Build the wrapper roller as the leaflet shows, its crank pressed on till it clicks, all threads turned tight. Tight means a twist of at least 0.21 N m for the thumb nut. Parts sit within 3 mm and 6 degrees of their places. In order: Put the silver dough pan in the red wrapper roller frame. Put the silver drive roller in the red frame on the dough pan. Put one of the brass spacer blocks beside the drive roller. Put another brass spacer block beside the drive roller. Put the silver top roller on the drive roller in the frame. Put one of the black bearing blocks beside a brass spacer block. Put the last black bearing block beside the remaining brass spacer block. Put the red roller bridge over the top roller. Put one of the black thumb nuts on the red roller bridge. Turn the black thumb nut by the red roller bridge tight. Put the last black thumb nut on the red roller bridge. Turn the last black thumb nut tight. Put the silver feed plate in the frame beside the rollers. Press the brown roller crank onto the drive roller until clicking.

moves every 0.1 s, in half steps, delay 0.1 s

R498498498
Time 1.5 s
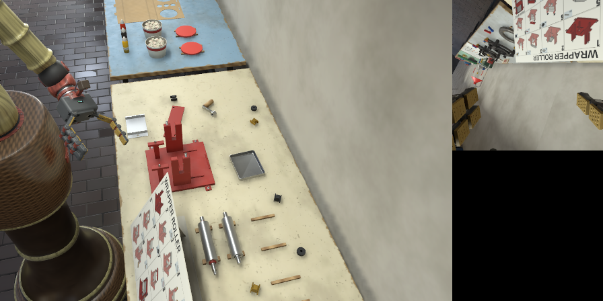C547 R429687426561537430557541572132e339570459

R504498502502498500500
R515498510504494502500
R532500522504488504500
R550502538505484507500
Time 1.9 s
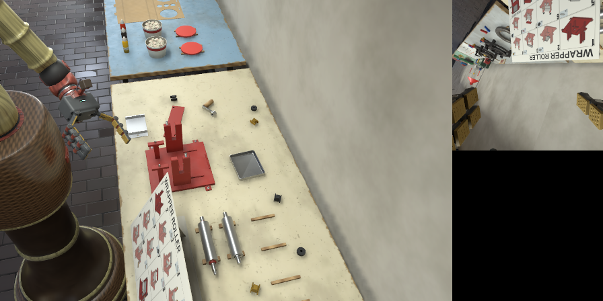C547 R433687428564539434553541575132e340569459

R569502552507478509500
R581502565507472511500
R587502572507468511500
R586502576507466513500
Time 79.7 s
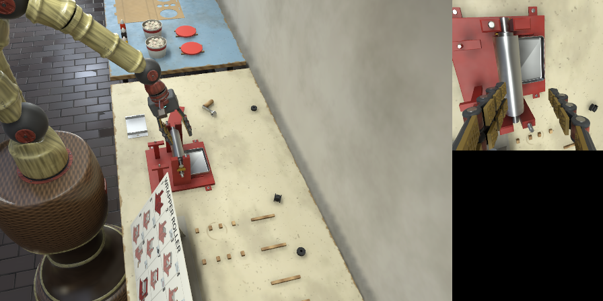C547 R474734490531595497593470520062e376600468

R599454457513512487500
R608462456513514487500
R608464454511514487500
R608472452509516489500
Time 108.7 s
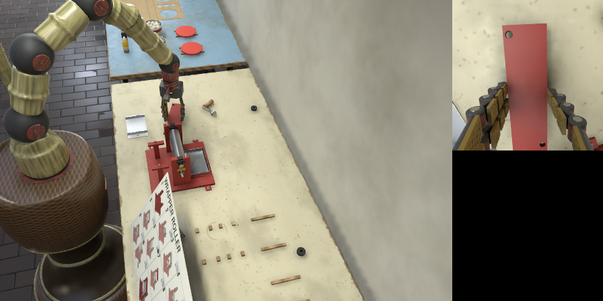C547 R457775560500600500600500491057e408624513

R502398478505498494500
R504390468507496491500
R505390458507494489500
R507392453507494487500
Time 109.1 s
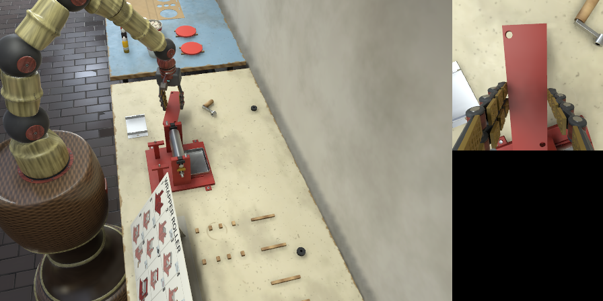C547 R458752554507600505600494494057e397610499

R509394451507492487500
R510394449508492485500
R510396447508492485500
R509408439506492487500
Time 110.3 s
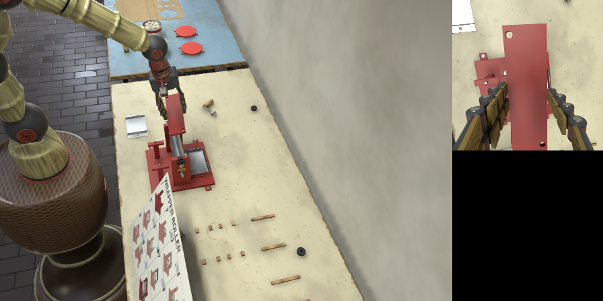C547 R466726503509599506597490520057e379596470

R507542436488492517500
R501532458491494511500
R498520478
R497510492498498502500
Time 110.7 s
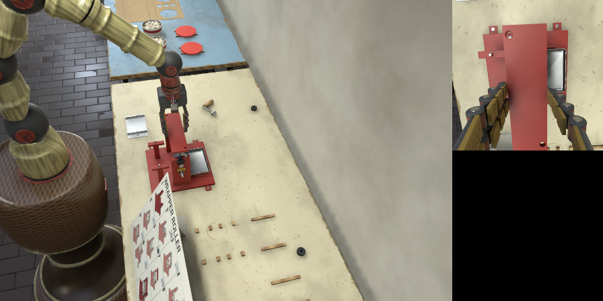C547 R467734494500600500597500525057e388599471

hold
R500498498
hold
hold
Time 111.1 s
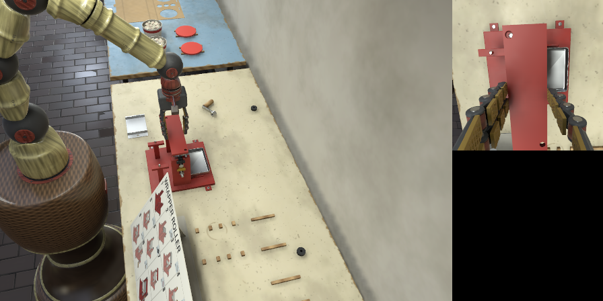C547 R467735494500600499597500526057e389599471

hold
hold
R498498498502502500500
R498502498
R498504498
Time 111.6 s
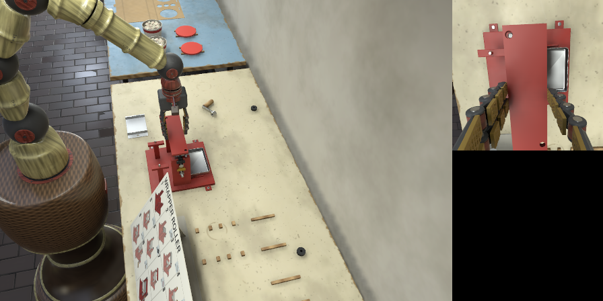C547 R467735494500600500597500525057e389599471

R498506498
R498508498
R498508498
R498506498
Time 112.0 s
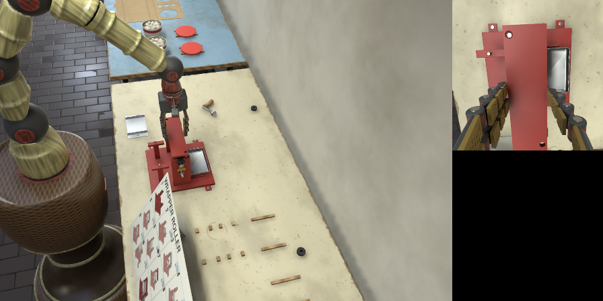C547 R467738494500600500597500525057e390600472

R498506498
R498506498
R498506498
R498506498
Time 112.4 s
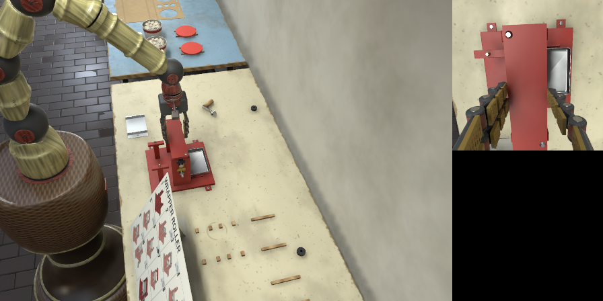C547 R467740494500600500597500525057e392601472

R498506496
R498502496
R498498498
hold
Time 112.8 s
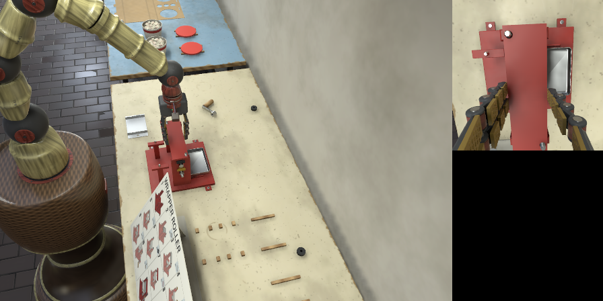C547 R467741494500600500597500525057e392601472

hold
R498500498500500500513
hold
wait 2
R498496498
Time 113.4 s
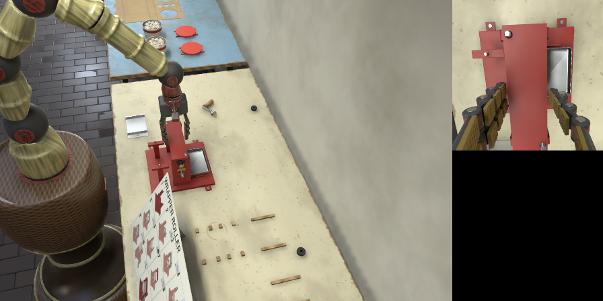C547 R467742494500600500597500525070e393601472

hold
hold
hold
R498484498
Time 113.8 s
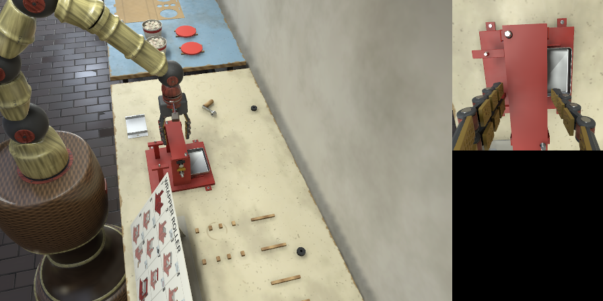C547 R467741494500600500597500525070e393601472

R500468496
R505448492500504498500
R514440485500510496500
R534444469501518488500
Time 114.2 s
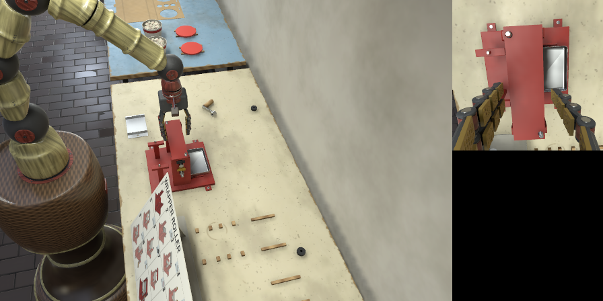C547 R468732493502600500598498521070e387598470

R553458454502528482477
R573480438505538476500
R589498427507546473500
R593508422509550471500
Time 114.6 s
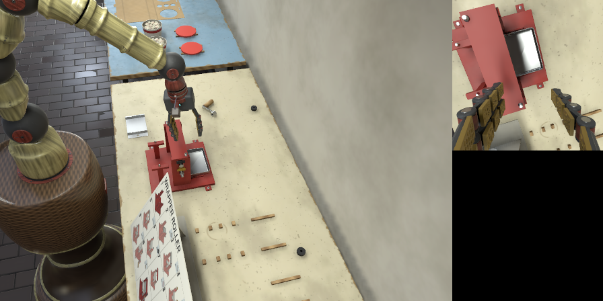C547 R484727480518598501598482494070e387598467

R595510422509550469500
R593510422511548469500
R591514422515548473500
R591518422516548480500
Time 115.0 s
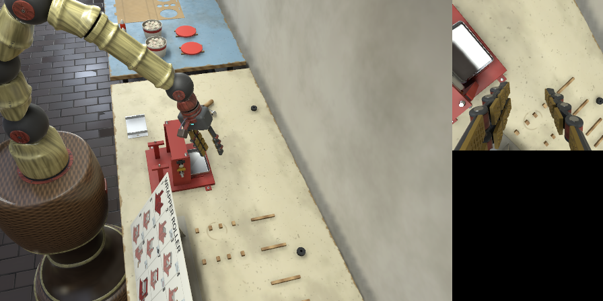C547 R505730464537593500584466457047e396602462

R593522424516548486500
R591524424515546490500
R589526423515546492500
R589528423515546494500
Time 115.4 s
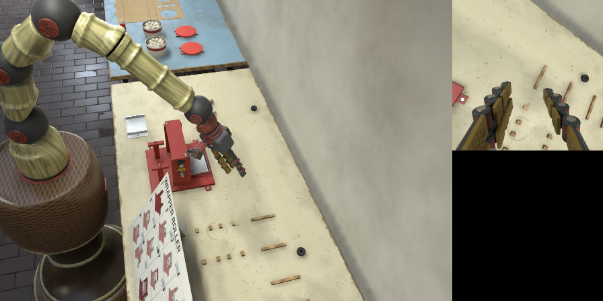C547 R525736447544590497560469427047e412610457

R589530425515546496500
R587534427516546498500
R587536427518546500500
R584540429518544504500
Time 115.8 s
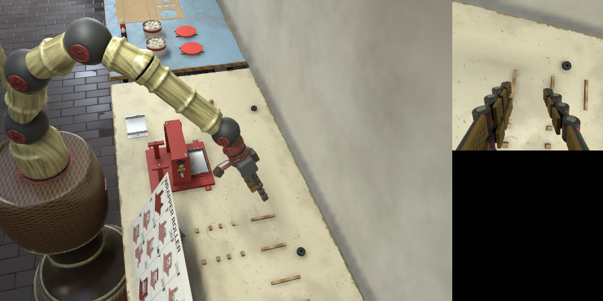C547 R545744431542591494531479407047e429623449

R584542429517544506500
R582544433515544506500
R580542434515544506500
R573542440513540506500
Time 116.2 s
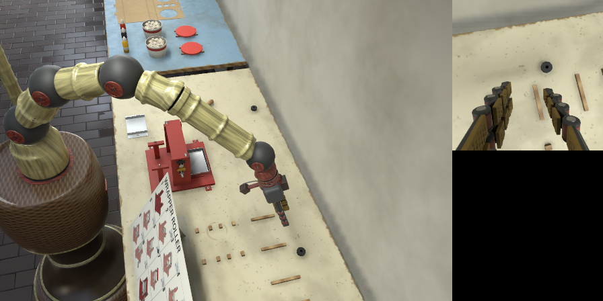C547 R564754415534594493500493400048e447643441

R566540445511536505500
R553540456508530503500
R540538468506524503500
R520528482502514500500
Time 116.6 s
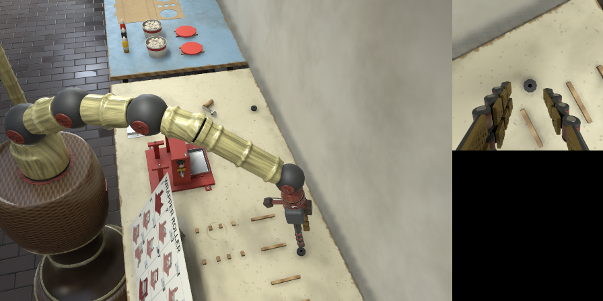C547 R577763405528596493477500403047e459667435

R507518495500506498500
R500506500
hold
hold
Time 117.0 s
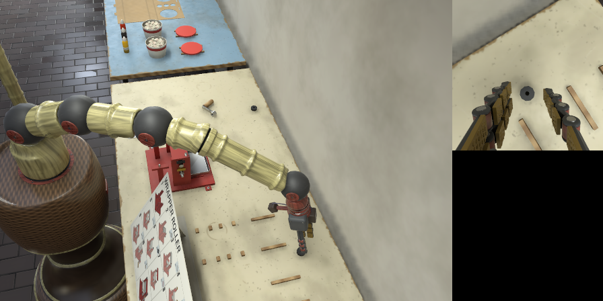C547 R578766404528596493474500403047e460671434

hold
hold
R496496504
R493496507
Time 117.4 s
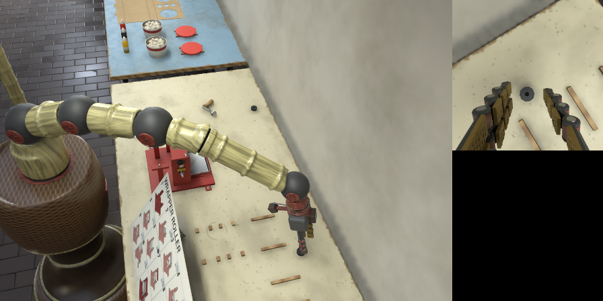C547 R578766404528596493474500403047e460671434

hold
hold
hold
R496504502
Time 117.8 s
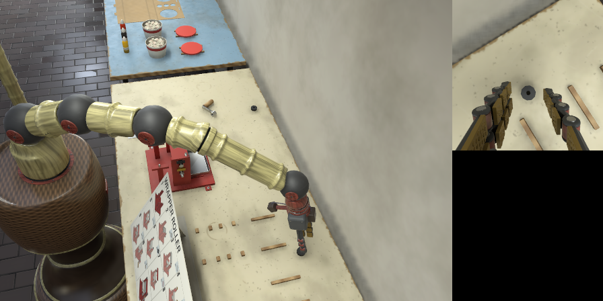C547 R578766404528596493474500403048e460670435

R494516501
R494534501
R494546499
R494548501
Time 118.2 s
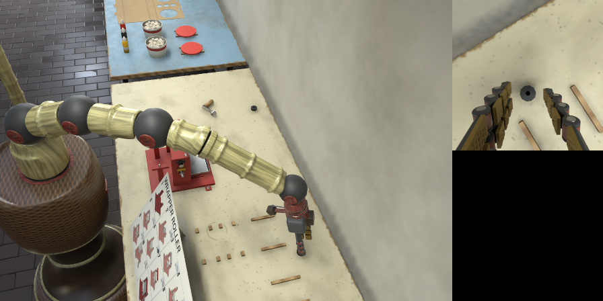C547 R578774404528596493474500403047e461674434

R496540502
R498524502
R496512502
R496500502
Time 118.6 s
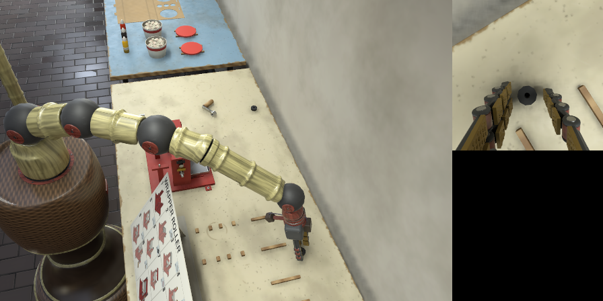C547 R578781404528596493474500403048e462679434

hold
R496496502
hold
R496496502500500500470
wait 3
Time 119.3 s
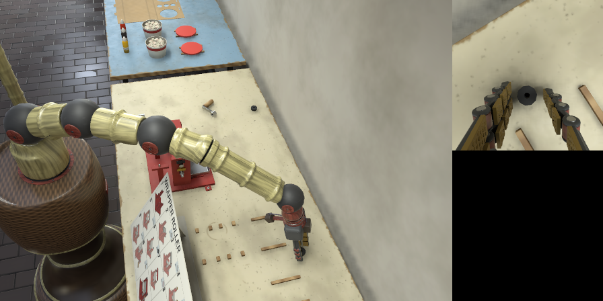C547 R578781404528596493474500403047e462679434

hold
hold
hold
hold
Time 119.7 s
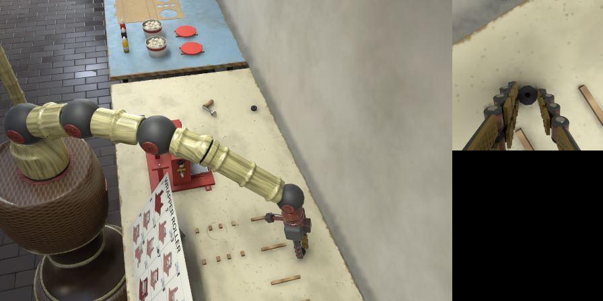C547 R578781404528596493474500403028e462679434

hold
hold
R496494502
R494484503498498500500
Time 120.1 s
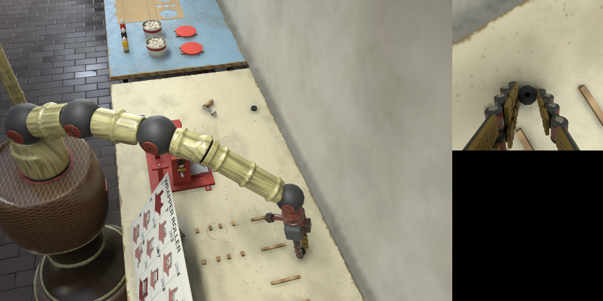C547 R578781404528596493474500403027e462679434

R489472507498494500500
R476456517496486498500
R461446528492478495500
R443436538489468495500
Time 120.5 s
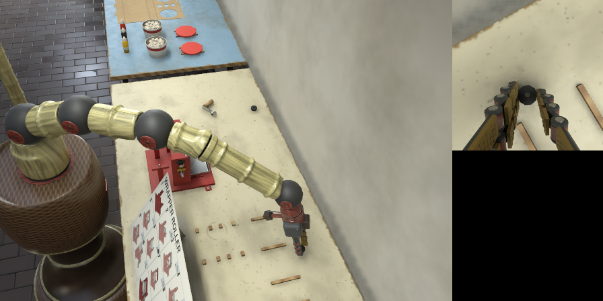C547 R575775407530595493482498402027e457665436

R430436549485458494500
R421438556483452494500
R417440559481450494500
R415440559478450496500
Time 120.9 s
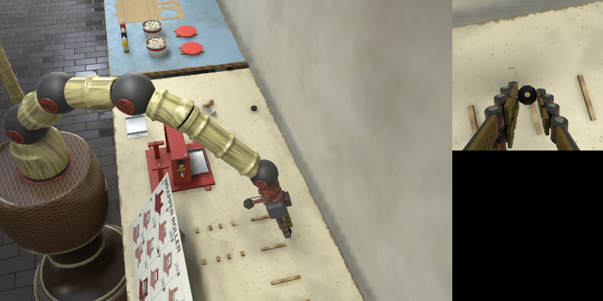C547 R559762417539592492513486402027e443639443

R415442559476450495500
R415446561476448497500
R413448561478448502500
R413452563477448506500
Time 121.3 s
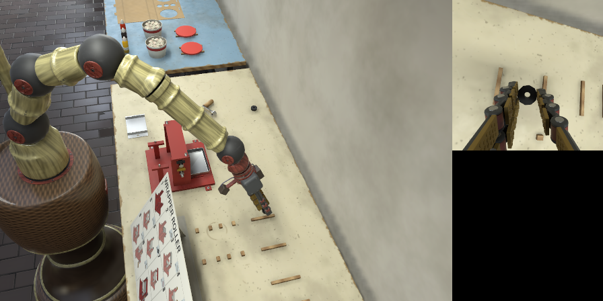C547 R540750430546589492548468418027e425621450

R411454563479446508500
R411456563481446510500
R411460563482446514500
R415464561486446519500
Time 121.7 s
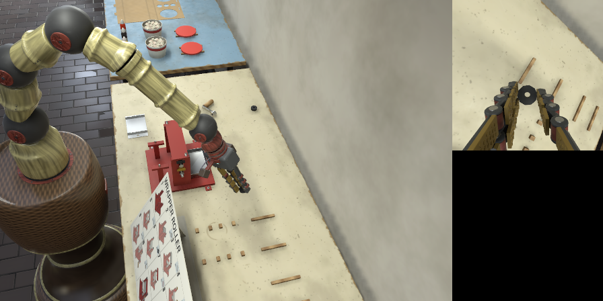C547 R521741443544590496577460450027e409610456

R417468561491448523500
R419472557499448528500
R421476556504446533500
R423478556510446533500
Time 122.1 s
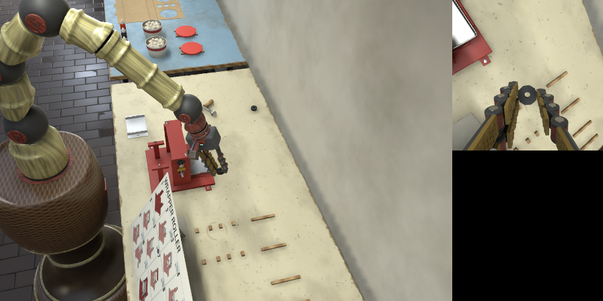C547 R502735456528596505595473487027e400604459

R424480554515448532500
R426482552517450530500
R430484549517452526500
R443492540516462520500
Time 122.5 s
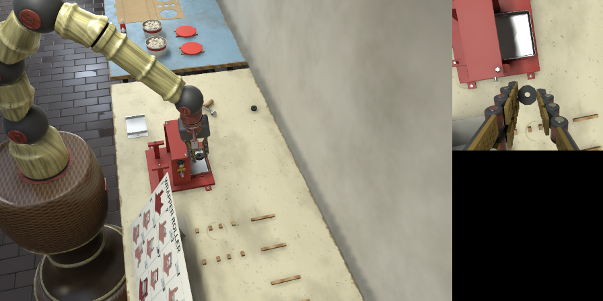C547 R486732468502598520597494523027e399603459

R458500530512472515500
R474504517509482511500
R489506507506492505500
R496504502
